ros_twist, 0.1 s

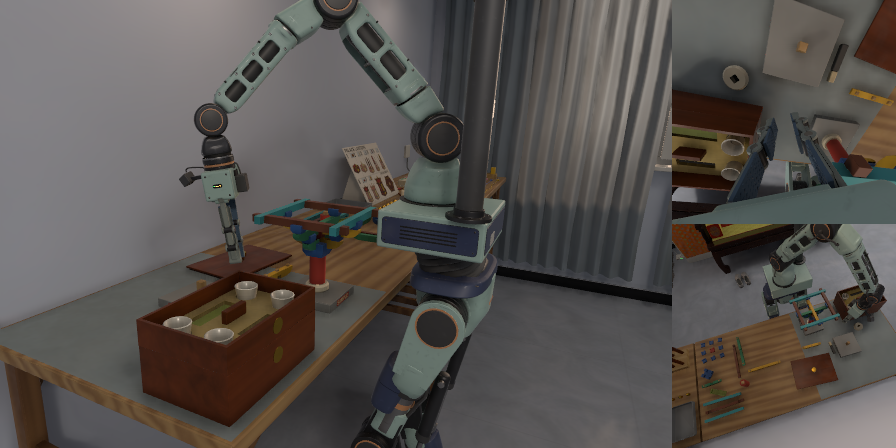R 378 284 954, -14 -7 -99, 47 -88 0, 27. Base. Camera -245 1054 1273, 43 -87 -25, -89 -45 3

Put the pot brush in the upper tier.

twist: {linear: {x: 0.161, y: -0.146, z: -0.107}, angular: {x: -0.06, y: 0.13, z: -0.68}}
gripper: {position: 0.027}
cmd_vel: {linear: {x: 0.000, y: 0.000}, angular: {z: 0.00}}
